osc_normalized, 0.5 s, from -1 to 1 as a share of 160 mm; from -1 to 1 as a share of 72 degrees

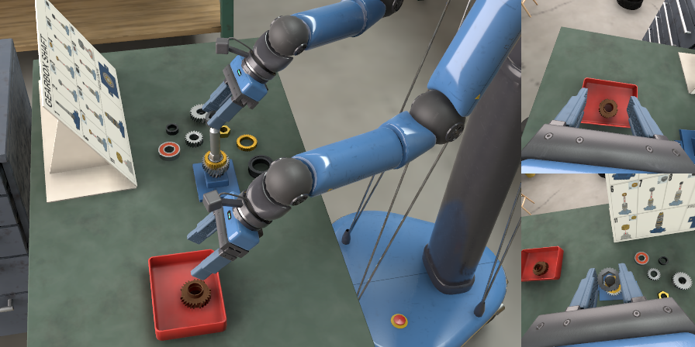R 586 61 197, 67 5 -74, 8 -100 0, 37. L 663 371 157, 67 -4 -74, -6 -100 0, 68. Base. Camera 740 1129 1155, -16 -67 -72, -98 21 3

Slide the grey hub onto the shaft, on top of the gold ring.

[-0.002, -0.001, -0.226, 0.000, 0.000, -0.004, 0.43, 0.000, 0.000, 0.000, 0.000, 0.000, 0.000, -0.45, 0.000, 0.000, 0.000]
